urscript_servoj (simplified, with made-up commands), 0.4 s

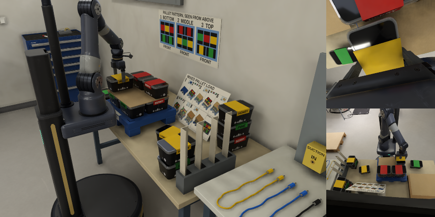R joints -43 19 108 0 53 -141, 308 234 264, 0 0 -100, 9 -100 0, 109. Torso joints 524. Base. Camera -231 -1360 841, 43 79 -44, 88 -48 -2
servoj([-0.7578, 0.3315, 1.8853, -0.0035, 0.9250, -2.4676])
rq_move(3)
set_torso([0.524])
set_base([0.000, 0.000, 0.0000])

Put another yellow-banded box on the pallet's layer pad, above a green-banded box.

servoj([-0.7530, 0.3511, 1.8928, -0.0040, 0.8913, -2.4715])
rq_move(42)
